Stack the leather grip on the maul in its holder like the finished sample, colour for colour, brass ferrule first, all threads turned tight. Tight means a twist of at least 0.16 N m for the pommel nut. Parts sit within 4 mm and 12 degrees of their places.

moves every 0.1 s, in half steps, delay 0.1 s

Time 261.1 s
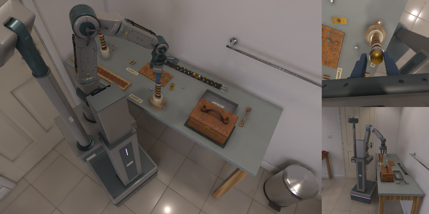C555 R503720451500600500484500401027e433616424

hold
hold
hold
R500502500500516500500
R500504500500534500500
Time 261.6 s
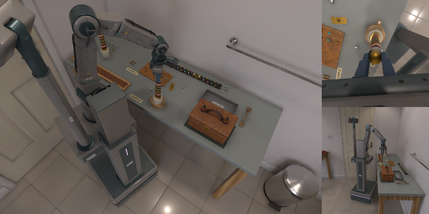C555 R503720451500600500483500401024e433616424

R499504502500568500500
R501504502501598498500
R502504501499614498500
R500504500501616498500
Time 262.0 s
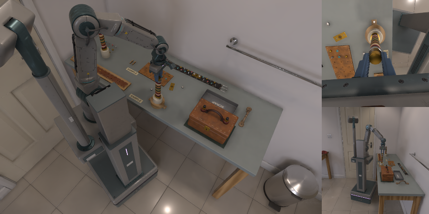C555 R503720451500600500436500424024e433616425

R500504500501618498500
R500504500498618499500
R501504502498618499500
R501504502498618499500e502502499
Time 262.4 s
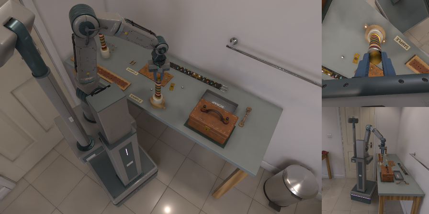C555 R503720451500600500400500495024e432616425

R500504500501618498500
R501504498501618498500
R500504500498618499500
R499504502498618499500
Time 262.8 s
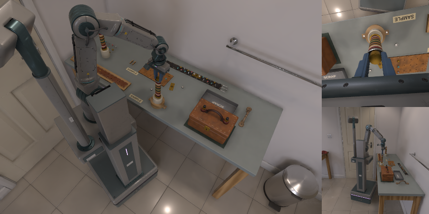C555 R503720451500600500429500570024e432616425

R500504500498618499500
R500504500501618498500
R500504500500618500500
R500504500498618499500
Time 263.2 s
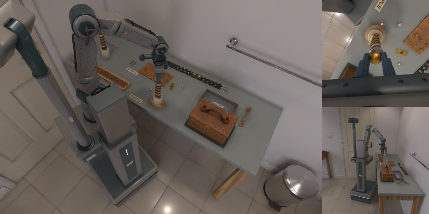C555 R503720451500600500503500600024e432616425

R500504500498618499500
R498504499500618500500
R498504499500618500500
R499502502498618499500
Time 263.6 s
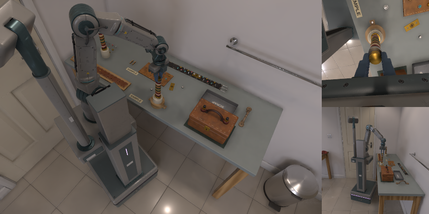C555 R503720450500600500576500565024e432616426

R499502502498618499500
R500502500500618500500
R500502500501618498500
R500502500500618500500
